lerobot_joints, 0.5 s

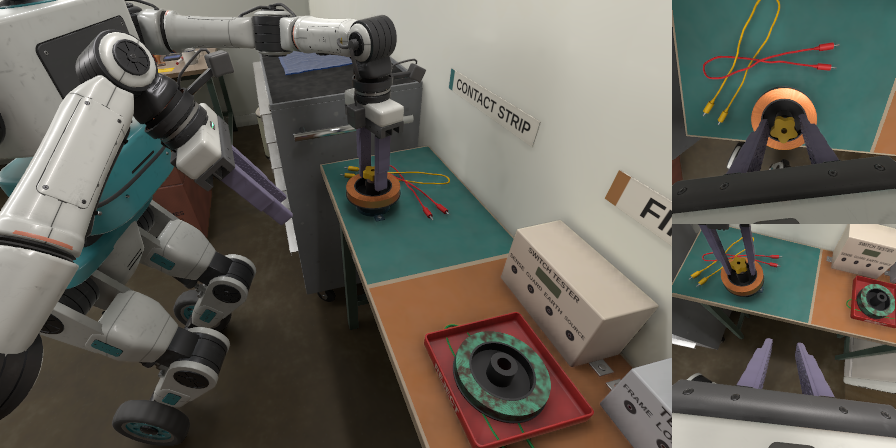R joints 62 44 -50 136 -119 100 53, 431 -132 857, 48 20 -85, 38 -92 0, 39. L joints 84 11 -80 60 -100 95 -99, 571 71 777, 0 0 -100, 54 -84 0, 50. Torso joints 214. Base. Camera 583 -552 1176, -12 76 -64, 99 9 -7
{"right_j1.pos": 61.9, "right_j2.pos": 44.3, "right_j3.pos": -50.3, "right_j4.pos": 136.0, "right_j5.pos": -118.7, "right_j6.pos": 100.0, "right_j7.pos": 52.7, "right_grip.pos": 31, "left_j1.pos": 84.3, "left_j2.pos": 10.8, "left_j3.pos": -79.6, "left_j4.pos": 59.9, "left_j5.pos": -99.5, "left_j6.pos": 95.3, "left_j7.pos": -99.3, "left_grip.pos": 39, "t1.pos": 214.4, "forward.pos": 0.0, "left.pos": 0.0, "turn_left.pos": 0.0}

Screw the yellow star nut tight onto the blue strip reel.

{"right_j1.pos": 61.9, "right_j2.pos": 44.3, "right_j3.pos": -50.3, "right_j4.pos": 136.0, "right_j5.pos": -118.7, "right_j6.pos": 100.0, "right_j7.pos": 52.7, "right_grip.pos": 31, "left_j1.pos": 83.8, "left_j2.pos": 10.2, "left_j3.pos": -78.4, "left_j4.pos": 59.0, "left_j5.pos": -100.6, "left_j6.pos": 95.9, "left_j7.pos": -58.3, "left_grip.pos": 39, "t1.pos": 214.5, "forward.pos": -0.1, "left.pos": 0.0, "turn_left.pos": 0.0}
